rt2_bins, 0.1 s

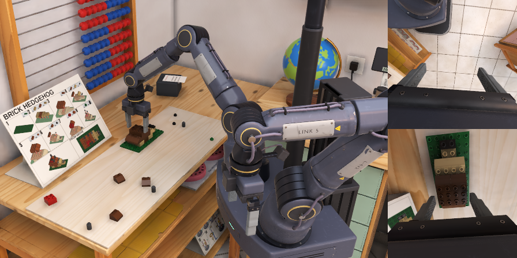R 354 -617 85, 0 0 -100, -72 69 -1, 72. L 241 269 338, 0 0 -100, 0 100 0, 110. Base. Camera 564 1016 1021, -23 -83 -50, -97 26 1

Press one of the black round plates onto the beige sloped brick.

0 123 124 132 128 128 120 180 128 128 128 128 128 128 0 128 128 128
